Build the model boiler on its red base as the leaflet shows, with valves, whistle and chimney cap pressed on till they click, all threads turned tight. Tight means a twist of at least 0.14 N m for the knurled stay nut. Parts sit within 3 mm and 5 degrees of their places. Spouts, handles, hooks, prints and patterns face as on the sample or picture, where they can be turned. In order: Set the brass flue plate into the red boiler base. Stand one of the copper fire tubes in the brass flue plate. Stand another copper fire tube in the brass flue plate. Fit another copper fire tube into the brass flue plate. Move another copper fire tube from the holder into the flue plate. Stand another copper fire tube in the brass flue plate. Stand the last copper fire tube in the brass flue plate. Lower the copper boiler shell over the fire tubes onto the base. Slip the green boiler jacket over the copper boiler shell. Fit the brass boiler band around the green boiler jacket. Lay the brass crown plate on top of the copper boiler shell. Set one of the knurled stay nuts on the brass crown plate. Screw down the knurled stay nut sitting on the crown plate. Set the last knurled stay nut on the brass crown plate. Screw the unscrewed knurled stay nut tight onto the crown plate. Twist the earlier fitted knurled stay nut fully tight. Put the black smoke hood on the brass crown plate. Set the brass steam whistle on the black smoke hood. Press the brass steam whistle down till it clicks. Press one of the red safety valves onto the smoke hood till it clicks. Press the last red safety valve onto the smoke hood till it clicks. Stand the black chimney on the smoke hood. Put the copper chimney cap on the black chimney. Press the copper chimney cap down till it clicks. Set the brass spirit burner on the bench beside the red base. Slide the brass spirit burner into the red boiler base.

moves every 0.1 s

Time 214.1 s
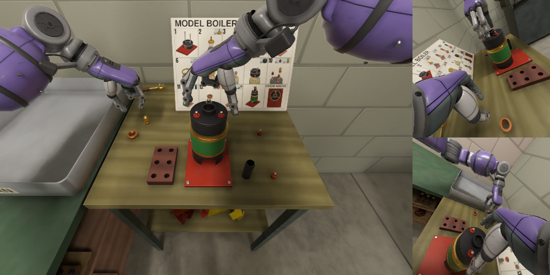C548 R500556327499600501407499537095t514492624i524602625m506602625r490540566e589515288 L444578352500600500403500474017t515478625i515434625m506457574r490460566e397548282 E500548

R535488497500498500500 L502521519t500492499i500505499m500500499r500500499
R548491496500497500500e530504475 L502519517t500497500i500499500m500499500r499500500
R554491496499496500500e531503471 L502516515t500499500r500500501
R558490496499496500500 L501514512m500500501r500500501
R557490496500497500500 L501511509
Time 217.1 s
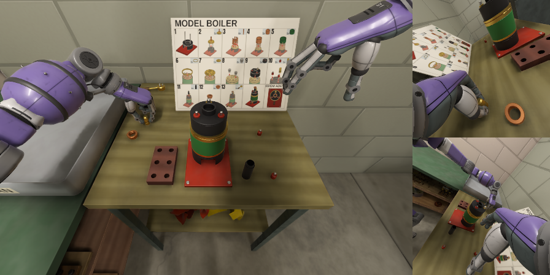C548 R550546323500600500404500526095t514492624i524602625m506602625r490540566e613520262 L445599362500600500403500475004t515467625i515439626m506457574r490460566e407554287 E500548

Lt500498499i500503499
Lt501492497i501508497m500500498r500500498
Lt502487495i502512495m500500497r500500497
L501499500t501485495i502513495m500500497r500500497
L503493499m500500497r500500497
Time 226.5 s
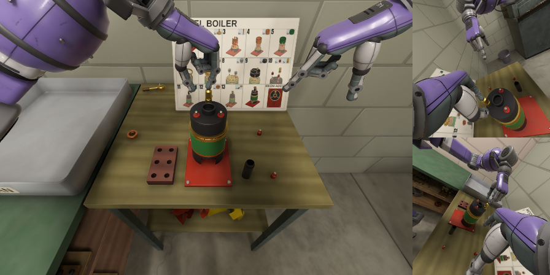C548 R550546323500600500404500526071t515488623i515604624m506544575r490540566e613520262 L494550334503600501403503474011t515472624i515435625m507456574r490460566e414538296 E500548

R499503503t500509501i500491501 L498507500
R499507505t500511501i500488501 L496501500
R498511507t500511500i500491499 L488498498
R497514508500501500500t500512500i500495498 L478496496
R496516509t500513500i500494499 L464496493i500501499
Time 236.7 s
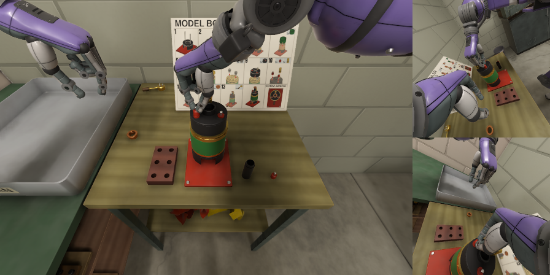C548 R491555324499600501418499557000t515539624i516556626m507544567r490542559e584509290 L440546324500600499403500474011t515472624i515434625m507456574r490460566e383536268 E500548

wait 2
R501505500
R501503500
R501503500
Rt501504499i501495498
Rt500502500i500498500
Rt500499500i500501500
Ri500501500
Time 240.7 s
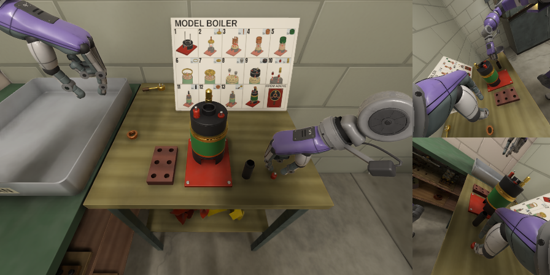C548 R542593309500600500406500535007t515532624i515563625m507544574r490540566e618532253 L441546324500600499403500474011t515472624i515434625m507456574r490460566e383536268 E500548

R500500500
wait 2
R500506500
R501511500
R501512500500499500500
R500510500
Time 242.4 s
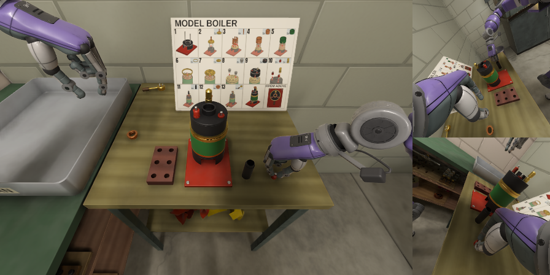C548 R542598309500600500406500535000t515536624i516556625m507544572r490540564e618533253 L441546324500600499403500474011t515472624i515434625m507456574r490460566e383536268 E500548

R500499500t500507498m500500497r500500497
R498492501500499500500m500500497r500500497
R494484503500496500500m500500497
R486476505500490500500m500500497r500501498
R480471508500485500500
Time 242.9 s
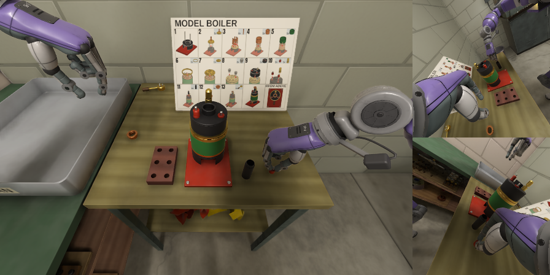C548 R538591310500600500403500526000t515538624i516555625m507544567r490541560e617532256 L441546324500600499403500474011t515472624i515434625m507456574r490460566e383536268 E500548

R476468510500483500500
R475468510500482500500
R475468509500481500500e479487533
R476467510500481500500
R476468510500482500500
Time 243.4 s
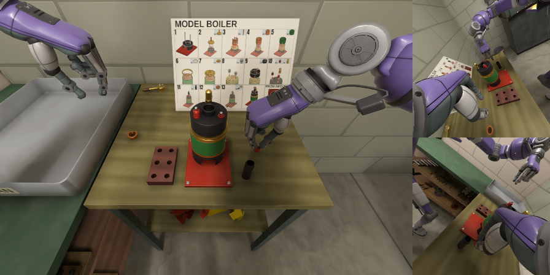C548 R526575315500600500400500494000t515538624i516555625m507544567r490541559e608527272 L441547324500600499403500474011t515472624i515434625m507456574r490460566e383536268 E500548

R476469510500482500500
R475468510500482500500
R475467510500481500500e469485529
R475467509500481500500e467484526
R476468509500482500500e466486524
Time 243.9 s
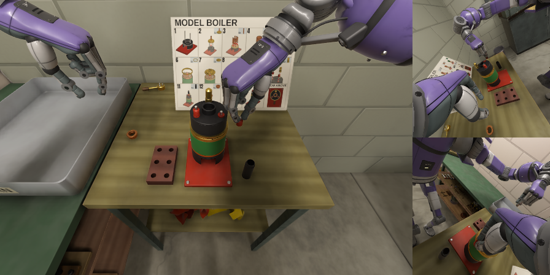C548 R513557320500600500408500462000t515538624i516555625m507544567r490541559e593520286 L441546324500600499403500474011t515472624i515434625m507456574r490460566e383536268 E500548

R478471509500484500500e467487520
R481477508500486500500
R485487506500490500500t502505499r500501499
R488494505500492500500
R493504503500495500500
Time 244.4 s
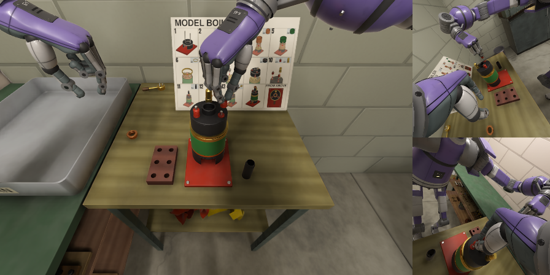C548 R505549323500600500417500444000t516538624i516555625m507544567r490542559e579516294 L441546324500600499403500474011t515472624i515434625m507456574r490460566e383536268 E500548

R497509501
R499508500
R500504500
hold
hold
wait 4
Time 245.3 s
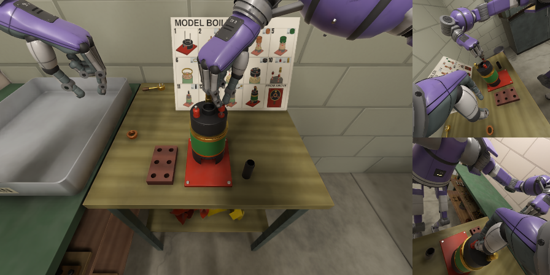C548 R505552323500600500418500443000t516538624i516555625m507544567r490542559e578517295 L441546324500600499403500474011t515472624i515434625m507456574r490460566e383536268 E500548

R501500501499499500500
R501501501
R500503501
R500505500
R500506500
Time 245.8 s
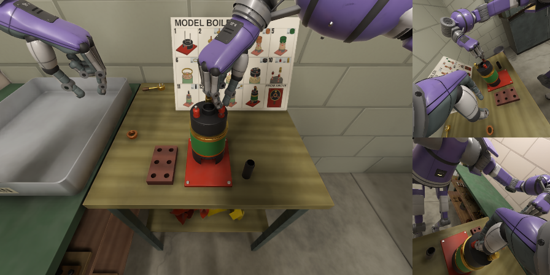C548 R505553324500600499418499442000t516538624i516555625m507544567r490542559e577518295 L441546324500600499403500474011t515472624i515434625m507456574r490460566e383536268 E500548

R500505500
R500506500
R500500500
hold
hold
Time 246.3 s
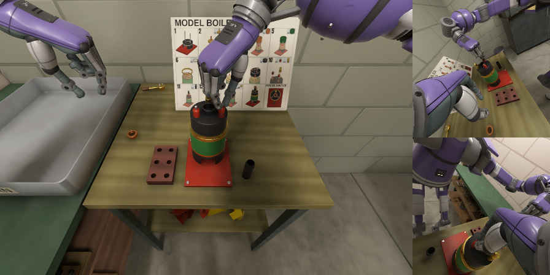C548 R505553324500600499418499442000t516538624i516555625m507544567r490542559e578518295 L441546324500600499403500474011t515472624i515434625m507456574r490460566e383536268 E500548

hold
hold
Rt500506498
Rt500508497i501493498m500500499
R501503500
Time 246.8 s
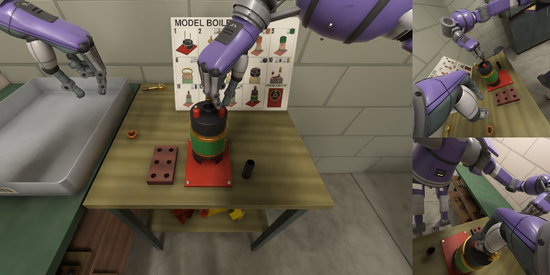C548 R505553324500600499418499442000t516538624i516555625m507544566r490542559e578518295 L441546324500600499403500474011t515472624i515434625m507456574r490460566e383536268 E500548

R501504501t500508497m500500499r500500499
R501505501t501508497i502492497m500500499
R500506501t501506498i501494498
R501507501
R501508501m500500501r500500501
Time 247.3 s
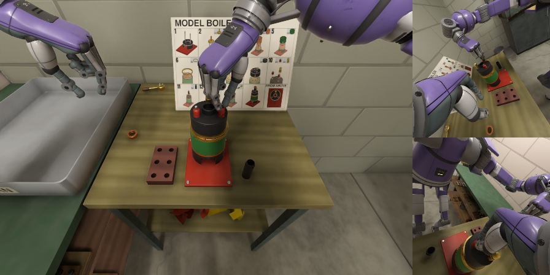C548 R505554324499600499418499442000t516539624i516556625m507544565r490542558e578519296 L441546324500600500403500474011t515472624i515434625m507456574r490460566e383536268 E500548

R501510501
R501510501
R502511502
R502511502
hold
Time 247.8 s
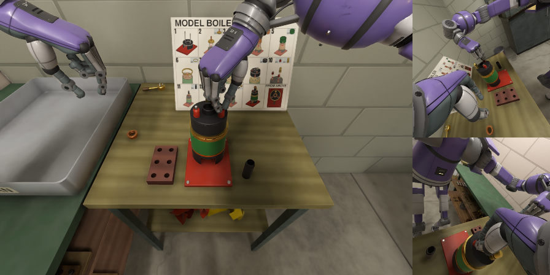C548 R505555324499600499418499442000t516539623i516556625m507544566r490542559e578520296 L441546324500600500403500474011t515472624i515434625m507456574r490460566e383536268 E500548

R501508501
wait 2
R501505501
R501502501
R501502501
R501502501t500504499i501495499m500500501r500499501
Rt500501500i500498500m500500501r500500501
Rt500499500i500500499m500500499r500501500
Rt500499500i500501500m500500499r500501499
Rt500498500i500502500
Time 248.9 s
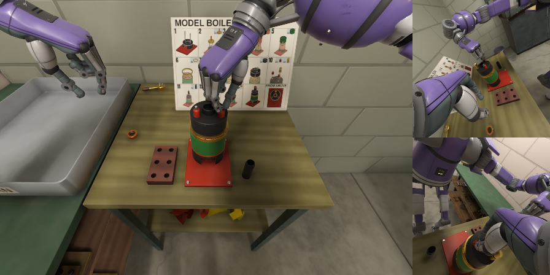C548 R505555324499600499418499442000t516537624i516557625m507544566r490543559e578520296 L441546324500600499403500474011t515472624i515434625m507456574r490460566e383536268 E500548

Rt500497500i499503500
Rt500497500
Ri499503500
Ri500502500
R500496500
R500492500
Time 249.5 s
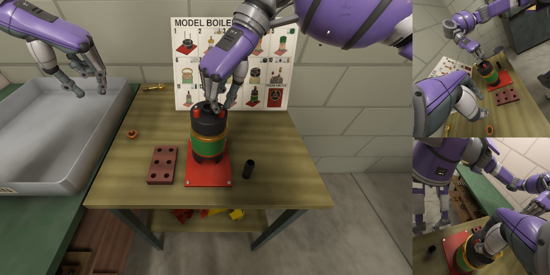C548 R505555324500600499418499442003t515534624i516561625m507544566r490543558e578520295 L441546324500600499403500474011t515472624i515434625m507456574r490460566e383536268 E500548

R500489500m500500501r500499501
R500491500t500499500m500499503r500498504
Rt500498500m500498504r500499505
Rm500499504r500499505
Rm500499503
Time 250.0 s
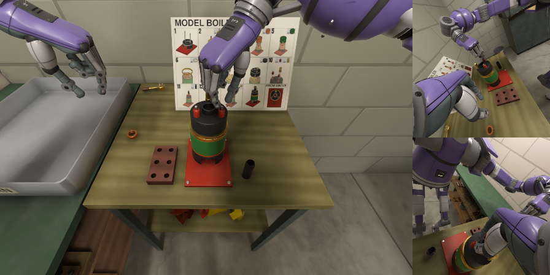C548 R505552324500600499418499442004t515533624i516561625m507543570r490541564e577518296 L441546324500600499403500474011t515472624i515434625m507456574r490460566e383536268 E500548

Ri500501500m499500502r500499502
Rt500499501m499500502
Rt500495502i500507502m499500506
Rt499482503i501521503m499504522
Rt500468501i504532501m499525543
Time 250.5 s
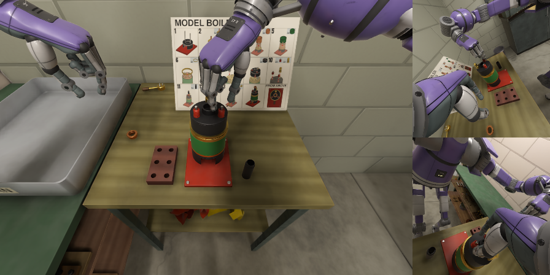C548 R505552324500600499418499442025t515520627i516577628m505544589r490540565e577518296 L441546324500600499403500474011t515472624i515434625m507456574r490460566e383536268 E500548

Rt500464497i507532497m499549543
Rt501474496i507522496m501550527
Ri504511497m501536507
Rt500495499m501520501
hold
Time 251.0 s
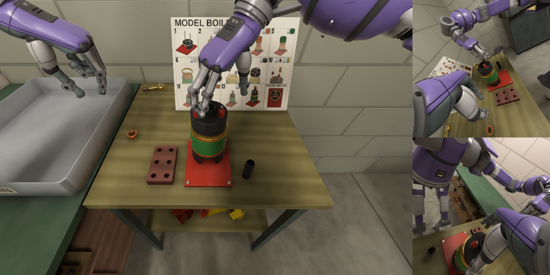C548 R505552324500600499418499442096t515488623i524605624m506604625r490540565e577518296 L441546324500600499403500474011t515472624i515434625m507456574r490460566e383536268 E500548

hold
R502501498500502500500t500509501i500491501m500493499
R506503496500503500500t500511501i500485501m500488499
R510506493500504500500t500512501i500486501m500488500e516501493
R513508491500505500500t500512500i500488500m501488500e521502489
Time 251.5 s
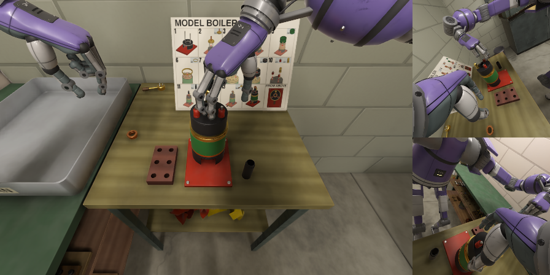C548 R508554322500600499416499446076t515501624i524590625m506593625r490540565e581519294 L441546324500600499403500474011t515472624i515434625m507456574r490460566e383536268 E500548

R516510487500507500500t500513500i500488500m501487500e525503486
R520512485500508500500t500512500i500489500m500488500e529506482
R521515485500509500500t500512500i500488500m500488500e531507479
R521518486500510500500t500510500i500495500m500489500
R518521486500510500500t500503500i500495500m500495500
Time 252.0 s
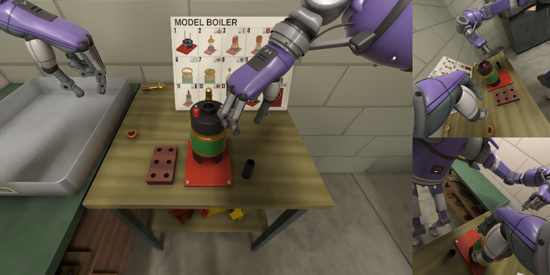C548 R518561315500600500408500460040t515519624i524574625m507574625r490540565e595521285 L441545324500600499403500474011t515472624i515434625m507456574r490460566e383536268 E500548

R516524488500510500500t500502500m500497500
R513525490500509500500t500500499i500499500
R511526492500508500500t500506499i500497499m500497499r500500499
R507524495500508500500t500499500i500499500m500501500r500500501
R505523497500507500500t500503500i500498500m500499500r500501500e509505490
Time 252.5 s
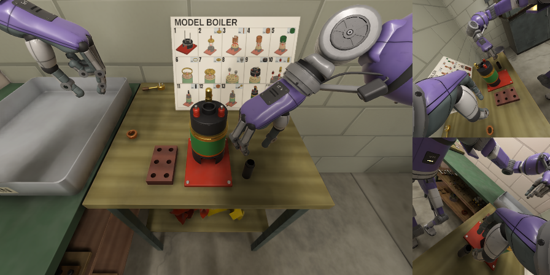C548 R523573310500600500403500474036t515521624i524571625m506572625r490540566e604527276 L440545324500600499403500474011t515472624i515434625m507456574r490460566e383536268 E500548

R502520498500506500500t500500501i500501501m500500501r500500501
R501517499500505500500t500503500i500499500m500499500
R500514500500504500500t499500500i500501500
R501512500500504500500
R501509500t500499500m500501500
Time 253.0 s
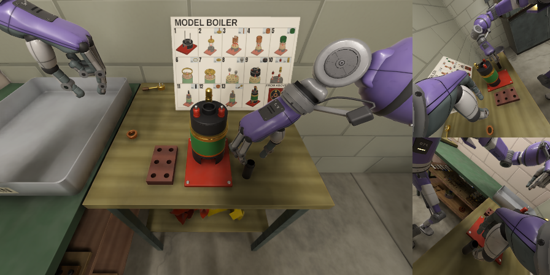C548 R524581310500600500402500482034t515522624i524571626m506571625r490540566e606529274 L441546324500600499403500474011t515472624i515434625m507456574r490460566e383536268 E500548

R500507500
hold
hold
hold
R500505500
R500510500
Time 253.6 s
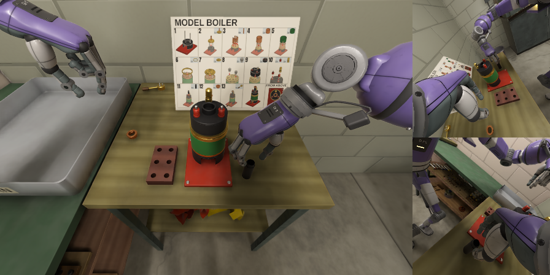C548 R524583310500600500402500483035t515522624i524571626m506572625r490540566e606530274 L441546324500600499403500474011t515472624i515434625m507456574r490460566e383536268 E500548

R500515500
R500515500
R500513500
R501509500
hold
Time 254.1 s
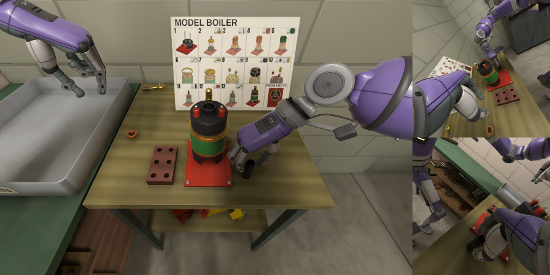C548 R524589310500600500402500482035t515522624i524571626m506572625r490540566e606533274 L441546324500600499403500474011t515472624i515434625m507456574r490460566e383536268 E500548

R500502499t500502500i500497500m500498500
Rt500505500i500495500m500496500
R500500500500501500500i500495500m500496500
Rt500504500i500494500m500496500
Rt500504500i500494500m500496500
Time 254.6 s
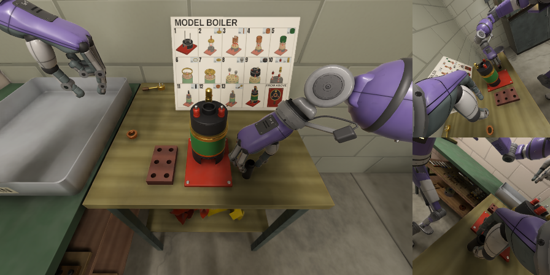C548 R524590310500600500401500483025t515527624i524565626m506568625r490540566e606534274 L441546324500600499403500474011t515472624i515434625m507456574r490460566e383536268 E500548

Rt500504500i500494500m500496500
Rt500504500i500494500m500496500
Rt500499500i500499499m500496500
Rm500496500
Rm500495500
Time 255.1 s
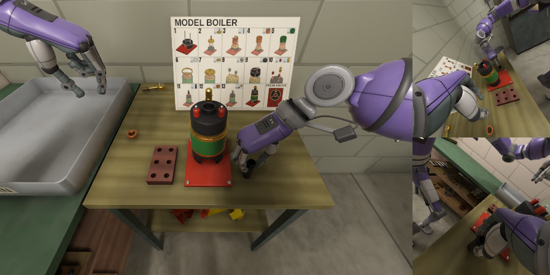C548 R524590310500600500401500483020t515527625i524562625m506562625r490540566e606533274 L441546324500600499403500474011t515472624i515434625m507456574r490460566e383536268 E500548

Rt501506499i499497500m500500499
Rt501511498i499494499m500499499r500501498
Rt501513497i499494499m500498499r500500497
Ri499493498m500496498r500500497
Rr500500497
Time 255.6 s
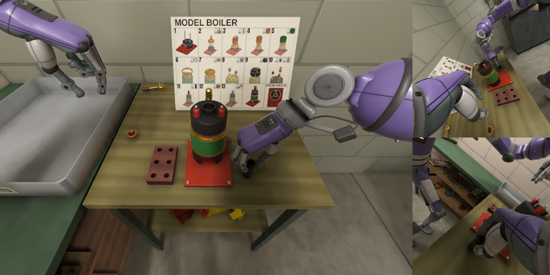C548 R524590310500600500401500483017t515530624i524562626m507562625r490540563e606533274 L441546324500600499403500474011t515472624i515434625m507456574r490460566e383536268 E500548

Rr500500497
Rr500500497
hold
R500499500i499492498r500501497
R500492500
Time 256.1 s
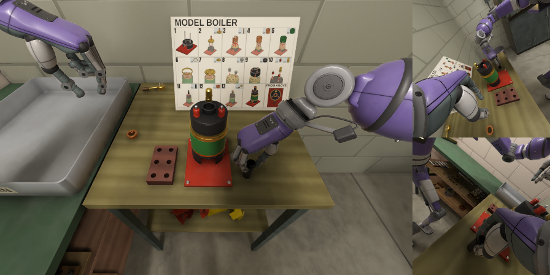C548 R524590310500600500401500483017t515529624i524561626m507561625r490541559e606533274 L441546324500600499403500474011t515472624i515434625m507456574r490460566e383536268 E500548

R500483500
R499468500m499496499r500501498e499484501
R499456500
R497448501
R496446503
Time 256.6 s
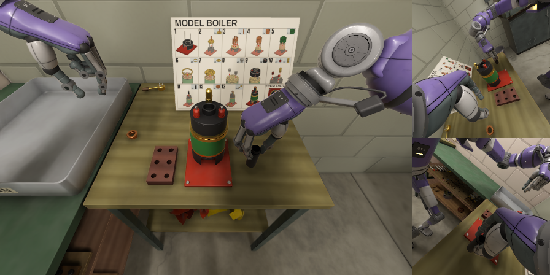C548 R524573310500600500401500483016t515529624i525561626m506561625r490542556e606527274 L441546324500600499403500474011t515472624i515434625m507456574r490460566e383536268 E500548

R492444506e490476509 Le500501500
R488445508e485474513
R481448512t501512497i498491497r500501500e480475517
R476455517t502514496m500495498e474478521
R469463522i498490496e467481525
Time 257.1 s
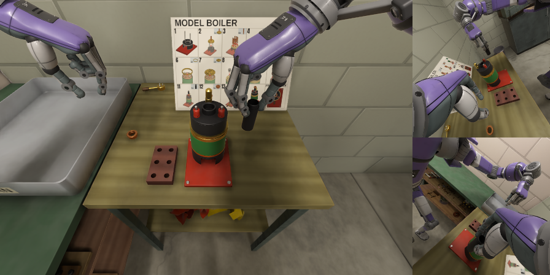C548 R516546315500600500401500483016t514529624i525561626m506561625r490543556e597515281 L441546324500600499403500474011t515472624i515434625m507456574r490460566e383536268 E500548

R465472524500499500500e462483526
R465482523t502513497i498491497m500496499e463488523
R469490521t502514496m500496498e467490518
R477502516i498490497e476496513
R485513511e486504509
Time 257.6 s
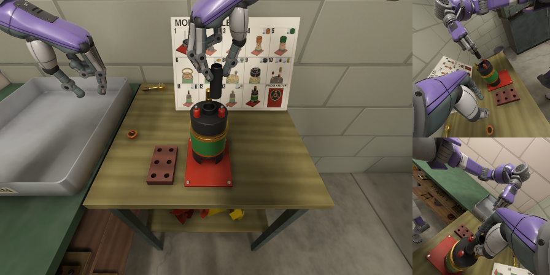C548 R500538326500600500402500482016t515530624i525561626m506561625r490543556e580509292 L441546324500600499403500474011t515472624i515434625m507456574r490460566e383536268 E500548

R493518506t502512497i498491497m500497499
R498515502t502510497i498492497m500498499
R500509500
hold
hold
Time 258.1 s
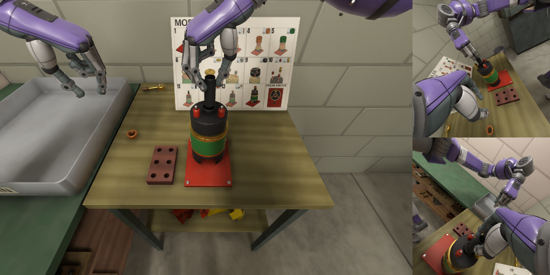C548 R498544328500600500402500483017t515529624i525561625m506561624r490543556e579512293 L441546324500600499403500474011t515472624i515434625m507456574r490460566e383536268 E500548

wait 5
R499500499499500500500
R499501499
R499503500
R499504500
R500505500
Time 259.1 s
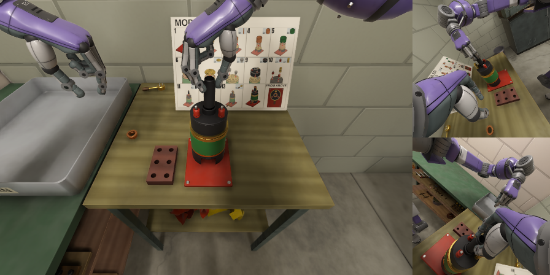C548 R498545327500600499402500483017t515529624i525561625m506561624r490543556e579512293 L441546324500600499403500474011t515472624i515434625m507456574r490460566e383536268 E500548

R500505500
R500505500
R500505500
R500506500
R500506500
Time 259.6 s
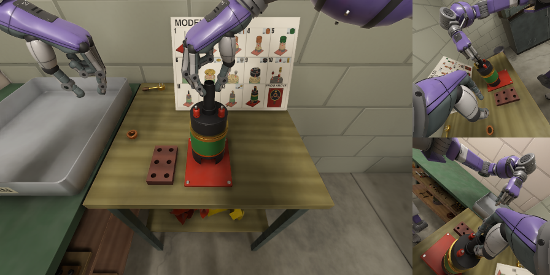C548 R498547328500600499402500483016t515529624i524560625m506561624r490543556e579513294 L441546324500600499403500474011t515472624i515434625m507456574r490460566e383536268 E500548

R500506500t502512497i498491497
R500506500t502514497i497490497m500497500
hold
hold
Ri498489496
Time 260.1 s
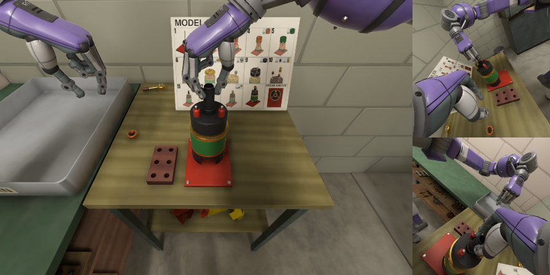C548 R498548327500600499402500483016t514529624i523561626m506561625r490543556e580514294 L441546324500600499403500474011t515472624i515434625m507456574r490460566e383536268 E500548

Rm500496498
Lt500501500i500499500
Lt500508502i500490502m499499509
Lt500522502i502476502m498488532
Lt500533500i506468500m497460547
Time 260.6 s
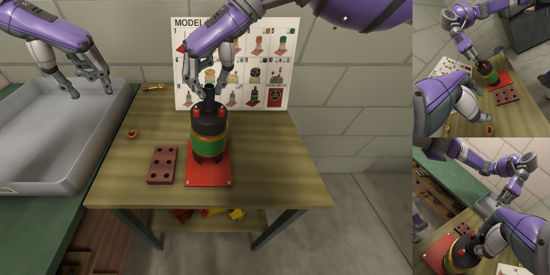C548 R498548327500600499402500483016t514529625i523560625m506560625r490543556e580514294 L441546324500600499403500474039t515487627i516416628m505451599r490460566e383536268 E500548

Lt500531497i506473497m499448538
Rt502515496m500498499 Li506485497m502453516
Lm503473501
hold
hold
